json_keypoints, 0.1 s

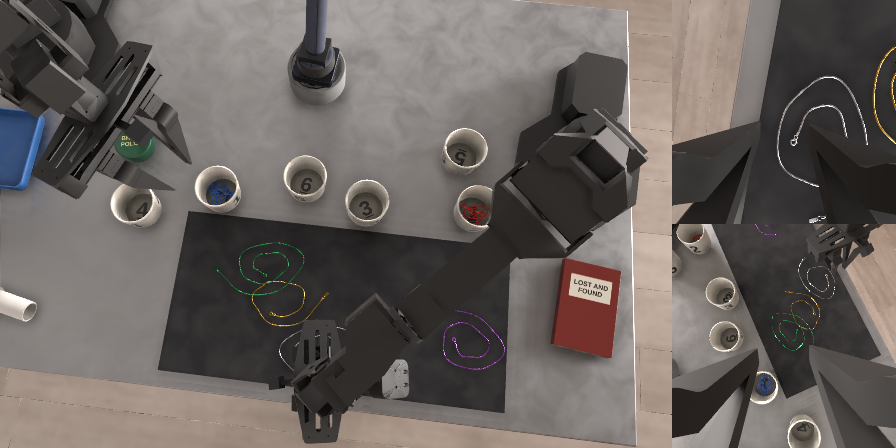R 314 -61 330, 12 43 -90, 97 -24 1, 31. L 496 112 53, 5 -21 -98, -97 -25 0, 29. Camera 451 153 831, -23 -7 -97, -24 97 -1
{"right": {"points": [300.4, -112.4, 437.4, 289.5, -55.3, 329.4, 339.1, -67.5, 330.0]}, "left": {"points": [489.6, 137.1, 170.0, 472.2, 105.4, 53.0, 519.5, 117.9, 52.8]}}

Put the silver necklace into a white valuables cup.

{"right": {"points": [300.5, -112.5, 437.3, 289.7, -55.2, 329.3, 339.2, -67.4, 329.9]}, "left": {"points": [490.8, 136.6, 169.5, 473.7, 105.3, 52.3, 520.2, 117.7, 52.2]}}
